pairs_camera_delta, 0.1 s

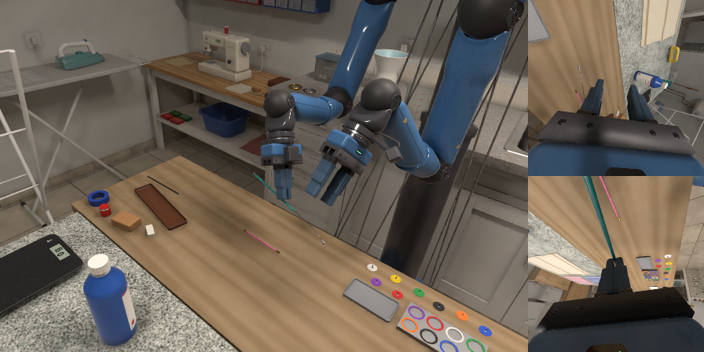R 49 46 866, 5 100 -2, 80 -3 60, 4. L 115 36 709, -52 85 6, -68 -36 -64, 43. Camera 1517, 4 -84 -54

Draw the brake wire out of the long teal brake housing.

R: position x=-3 y=-24 z=-24 rotation rx=-3.7 ry=+0.8 rz=+5.8 grip=-4 | L: position x=+1 y=+2 z=+11 rotation rx=+0.7 ry=-4.0 rz=-0.5
